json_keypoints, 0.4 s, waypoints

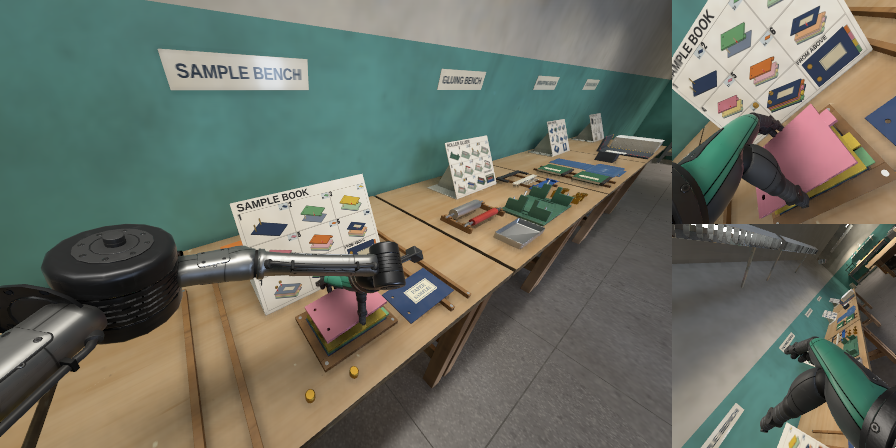R 203 -319 1459, 90 44 8, 41 -89 20, 96, tips 15 -12 123, 21 106 124, 4 106 125, -13 107 122, -28 104 102. L 498 -75 894, -3 6 -100, -89 -46 0, 96, tips 17 13 123, 21 -102 124, 2 -103 127, -13 -114 117, -28 -111 97. Base. Camera 139 -9 1338, 85 -9 -53, -10 -100 1
{"right": {"points": [95.0, -371.1, 1449.5, 178.5, -267.3, 1447.5, 226.6, -370.4, 1470.4], "thumb": [15.0, -12.0, 123.1], "index": [21.1, 105.6, 124.2], "middle": [4.0, 106.3, 125.3], "ring": [-12.5, 106.7, 121.6], "little": [-28.1, 104.4, 102.2]}, "left": {"points": [501.2, -81.5, 1014.1, 446.2, -101.4, 894.3, 549.4, -48.3, 894.4], "thumb": [16.8, 12.6, 122.9], "index": [21.3, -102.4, 124.2], "middle": [1.9, -102.7, 127.0], "ring": [-12.7, -114.4, 117.1], "little": [-28.5, -111.4, 97.3]}, "base": [0.0, 0.0, 0.000]}

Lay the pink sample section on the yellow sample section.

{"right": {"points": [94.8, -371.3, 1449.4, 178.3, -267.4, 1447.5, 226.4, -370.5, 1470.4]}, "left": {"points": [501.9, -83.3, 1012.3, 451.9, -100.7, 892.4, 545.4, -52.6, 892.6], "thumb": [17.3, -5.8, 126.7], "index": [21.4, -91.5, 126.4], "middle": [1.7, -96.4, 127.7], "ring": [-12.8, -114.2, 117.2], "little": [-28.5, -111.6, 97.1]}}
